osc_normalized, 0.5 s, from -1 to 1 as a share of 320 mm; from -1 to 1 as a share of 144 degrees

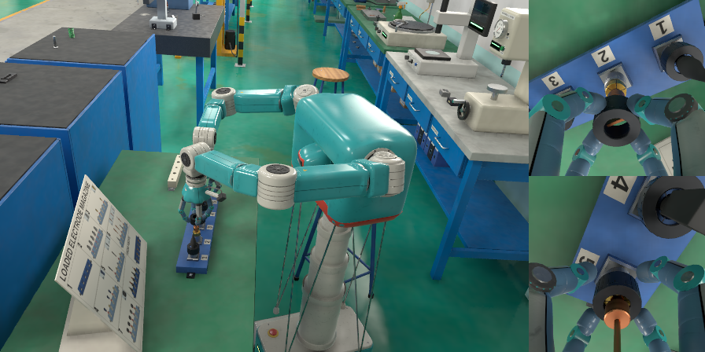R 443 -171 64, -1 1 -100, 79 -61 -1, 47, tips 0 -30 123, 30 0 123, 0 30 123, -30 0 123. L 513 44 117, 1 0 -100, -2 100 0, 29, tips 0 20 123, 21 0 122, 0 -22 123, -22 0 123. Base. Camera 706 1149 936, -29 -81 -51, -95 30 7

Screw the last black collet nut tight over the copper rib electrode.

[0.002, -0.002, 0.001, 0.004, -0.006, 0.409, 0.26, 0.000, 0.000, 0.000, 0.000, 0.000, 0.000, 0.000, 0.000, 0.000, 0.000, 0.000, 0.000, 0.000, 0.000, 0.000, 0.000, 0.000, 0.000, 0.77, 0.000, 0.000, 0.000, 0.000, 0.000, 0.000, 0.000, 0.003, 0.000, 0.000, 0.000, 0.000, 0.000, 0.000, 0.000]
